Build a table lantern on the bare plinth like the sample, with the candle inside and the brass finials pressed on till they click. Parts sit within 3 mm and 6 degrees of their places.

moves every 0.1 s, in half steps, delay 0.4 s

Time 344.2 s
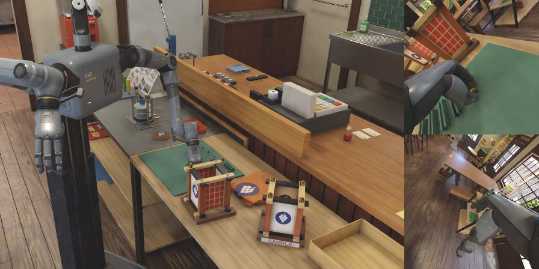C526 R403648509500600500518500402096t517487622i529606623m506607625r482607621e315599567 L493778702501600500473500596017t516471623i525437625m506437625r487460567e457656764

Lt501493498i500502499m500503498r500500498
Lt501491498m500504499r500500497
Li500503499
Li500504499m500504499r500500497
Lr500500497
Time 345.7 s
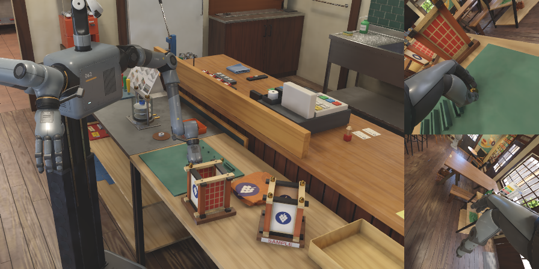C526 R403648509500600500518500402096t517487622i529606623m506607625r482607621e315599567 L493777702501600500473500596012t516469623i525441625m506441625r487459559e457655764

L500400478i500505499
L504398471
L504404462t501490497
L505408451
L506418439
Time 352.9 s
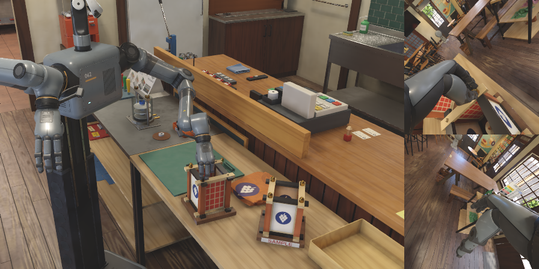C526 R402647509500600500518500402096t517487622i529606623m506607625r482607621e315599567 L504729618500600500474500597005t516465623i524445624m506443626r487460563e479665728

L501496502
L501492502
L501490502
hold
hold
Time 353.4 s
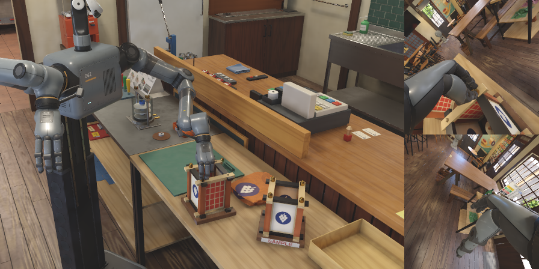C526 R402648509500600500518500402096t517487622i529606623m506607625r482607621e315599567 L504728618500600500474500597005t516466624i524446624m506442626r487460563e479665728

hold
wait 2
L496500502
L494500501
L494502501
L496506502
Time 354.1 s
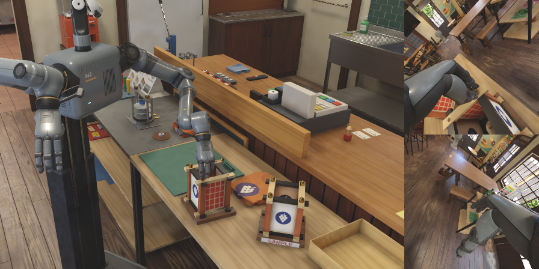C526 R403648509500600500518500402096t517487622i529606623m506607625r482607621e315599567 L504727618500600500474500597005t516466624i524446624m506442626r487460563e479664729

L498508501
L500508500
L500506500
hold
Lt501493498
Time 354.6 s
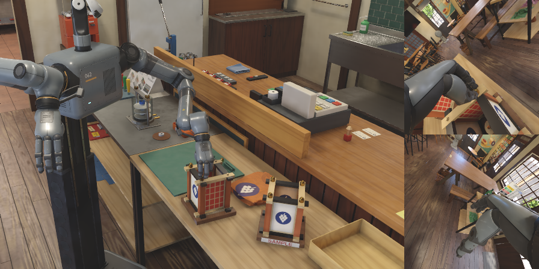C526 R403648509500600500518500402096t517487622i529606623m506607625r482607621e315599567 L503728618500600500474500597005t516466624i524446624m506442626r487460563e479664729

hold
hold
L500506500
L500508500
L501512502
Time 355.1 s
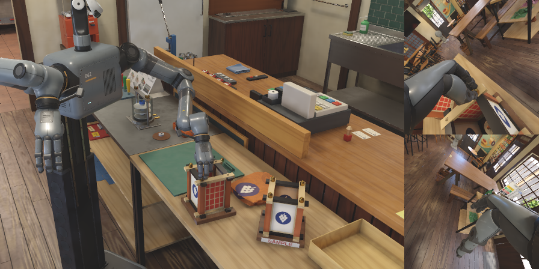C526 R402647509500600500518500402096t517487622i529606623m506607625r482607621e315599567 L503728618500600500474500597005t516466624i524446624m506442626r487460563e479665729

L501516502
L501520502
L499524503
L500528504
L500532504t501493498i500502499m500506498
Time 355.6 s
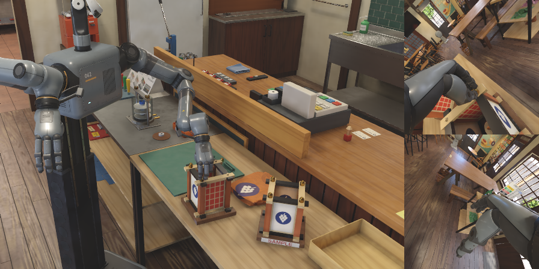C526 R402647509500600500518500402096t517487622i529606623m506607625r482607621e315599567 L503729618501600499474501597005t516465623i524445624m506443626r487460563e479665729

L500534504
L500538504
L505502497500500500500
L504502500
hold
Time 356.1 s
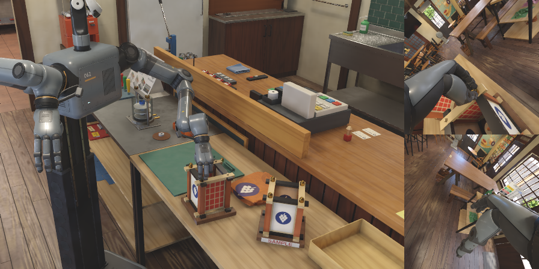C526 R402647509500600500518500402096t517487622i529606623m506607625r482607621e315599567 L503729618502600499474502597005t516466623i524446624m506443625r487460563e479666729

L501504502501500502500
hold
hold
L502502499
L502500499
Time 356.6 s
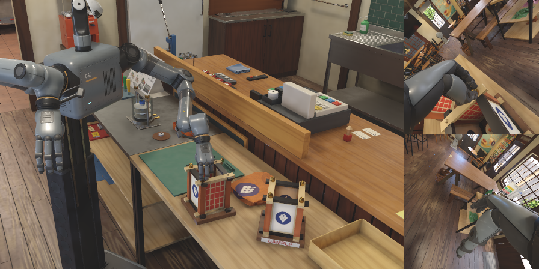C526 R403648509500600500518500402096t517487622i529606623m506607625r482607621e315599567 L504729617502600498475502597005t516466623i524446624m506443626r487460563e479666729

hold
Lt501494499
hold
hold
Lt501496499m500505498
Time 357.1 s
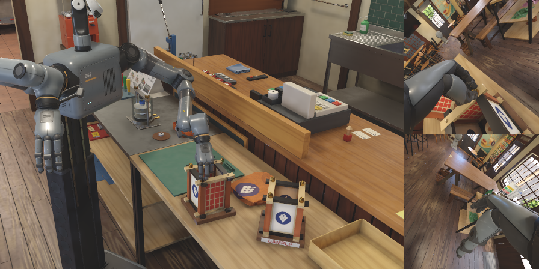C526 R403648509500600500518500402096t517487622i529606623m506607625r482607621e315599567 L504729618501600499475501597005t516465623i524446624m506443626r487460563e479665729

Lt500499500i500501500m500502499
Lt500501500i500499500m500499500
Lt500501500i500498500m500498500
Lt500502500i500497500m500497500
Lt500503500i500497500m500497500
Lt500506499i501493500m500493499
Lt500509500i501491501m500492499r500500502
Lt500506500r500500503
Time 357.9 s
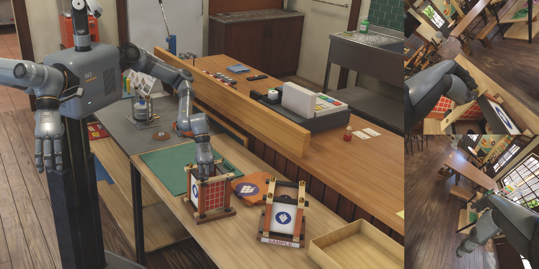C526 R402647509500600500518500402096t517487622i529606623m506607625r482607621e315599567 L504729618501600499475501597007t516467624i524444624m506441626r487460563e479665729

Lt500502500i500495500m500497499
Li500498500r500500502
Lm500501500
hold
hold
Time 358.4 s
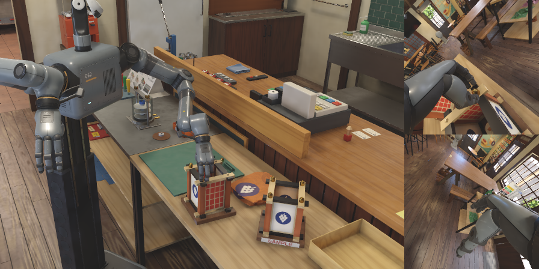C526 R403648509500600500518500402096t517487622i529606623m506607625r482607621e315599567 L504729618501600499474501597025t516475623i525435625m506432625r487460565e479665729

L500484500
L501466502
L502442513500496500500
L503426530500492500500
L506444562500482500500
L510474593500474500500
L511502608501470502500
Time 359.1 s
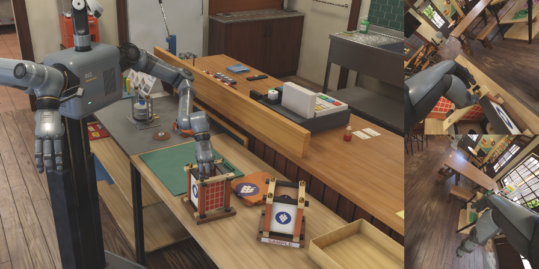C526 R403648509500600500518500402096t517487622i529606623m506607625r482607621e315599567 L504727618501600499475501597025t516474623i525433625m506433625r487460567e479664729

L511520608501468502500
L512532606500468500500
L512538601500470500500
L510540602501472502500
L509540600500472500500
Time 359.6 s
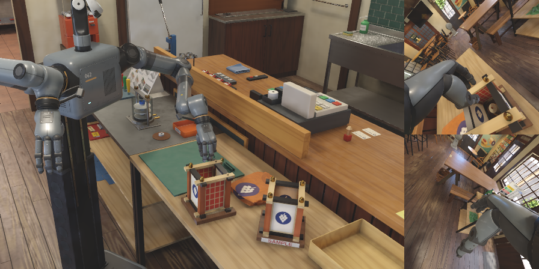C526 R403648509500600500518500402096t517487622i529606623m506607625r482607621e315599567 L506715636501600499457502590025t516474623i525433625m506433625r487460567e474655747

L510542602502470499500e456472542
L513542603502470499500
L513542603500470500500
L510544602501470502500
L512542601501472502500
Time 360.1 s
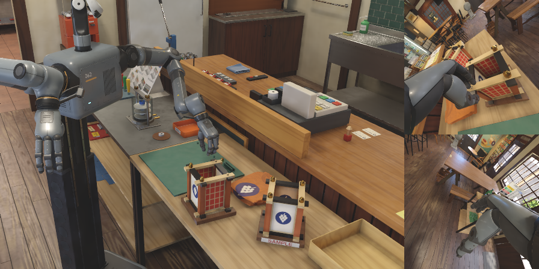C526 R403648509500600500518500402096t517487622i529606623m506607625r482607621e315599567 L510724665501600499433502574025t516474623i525433625m506433625r487460567e460649764

L513542598500472500500
L511544599500470500500
L511546599502470499500
L510552598502472499500
L510556593500474500500
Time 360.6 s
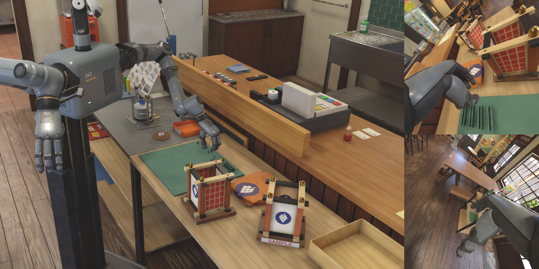C526 R403648509500600500518500402096t517487622i529606623m506607625r482607621e315599567 L513735690501600499416501555025t516474623i525433625m506433625r487460567e449644772

L510564589500474500500
L510572580502476499500e469556491
L508578563502482499500e478564482
L505578542500488500500e481568476
L502564521e486558476
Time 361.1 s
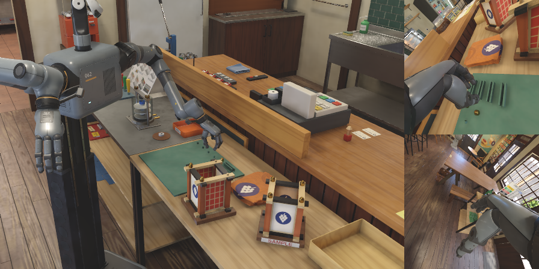C526 R403647509500600500518500402096t517487622i529606623m506607625r482607621e315599567 L516748717500600499405501530025t516474623i525433625m506433625r487460567e437650776

L502542508501498497500e492540479
L500520500501498497500e497520488
Le498508496
hold
hold
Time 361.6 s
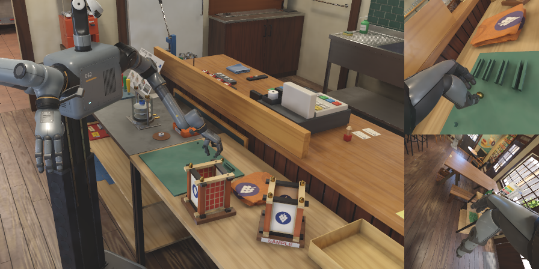C526 R403647509500600500518500402096t517487622i529606623m506607625r482607621e315599567 L518770735500600499401500513025t516474623i525433625m506433625r487460567e431667771

hold
hold
L502510504
L503522505
L502526504498500501500
L500524500
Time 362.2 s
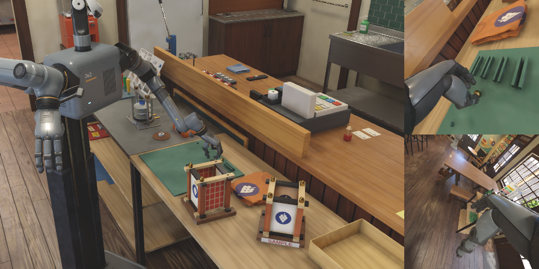C526 R403648509500600500518500402096t517487622i529606623m506607625r482607621e315599567 L518772735501600500401501512025t516474623i525433625m506433625r487460567e431669770

L500516500
hold
L500500500
hold
Lt500498501i500503500m500504500
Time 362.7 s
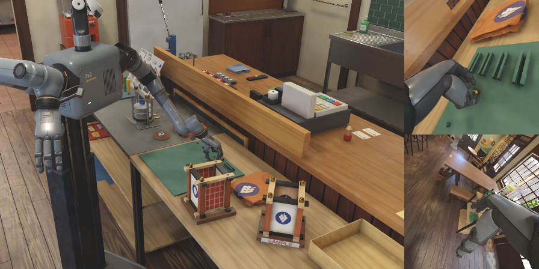C526 R403647509500600500518500402096t517487622i529606623m506607625r482607621e315599567 L519778736501600499401501512025t516474623i525433625m506433625r487460567e431673767

Lt500496501i500505500m500506500
Lt500496500i500505500m500506500
Lt500494500i500505500m500506500
Lt500494500i500505500m500506500
Lt500499500i499506500m500506500
Lt501497499i500502500m500502499
